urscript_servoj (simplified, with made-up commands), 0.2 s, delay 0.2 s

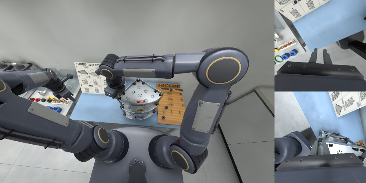R joints -34 39 36 91 -31 73 10, 301 141 333, 3 8 -100, 94 -34 0, 14. L joints 30 8 -12 107 -17 53 -64, 309 476 231, 0 0 -100, -50 -86 0, 20. Torso joints 524. Base. Camera 42 8 785, 55 4 -84, 8 -100 0
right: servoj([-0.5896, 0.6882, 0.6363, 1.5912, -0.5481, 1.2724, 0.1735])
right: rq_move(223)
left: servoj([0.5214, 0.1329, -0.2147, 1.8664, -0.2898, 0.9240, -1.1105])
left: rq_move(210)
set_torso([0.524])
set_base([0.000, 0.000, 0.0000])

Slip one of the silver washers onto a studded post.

right: servoj([-0.5899, 0.6891, 0.6362, 1.5890, -0.5475, 1.2750, 0.1726])
right: rq_move(188)
set_base([0.000, 0.000, -0.0001])
